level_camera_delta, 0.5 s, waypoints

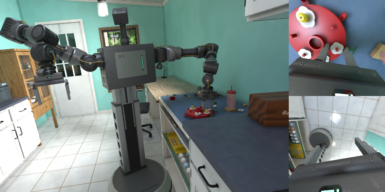R -432 171 740, 0 100 0, -90 0 -44, 110. L 407 422 1107, 0 100 0, 99 0 17, 48. Base. Camera 481, -2 25 97, 100 10 0

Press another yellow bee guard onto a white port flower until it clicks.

R500500500 L537456539500475500482
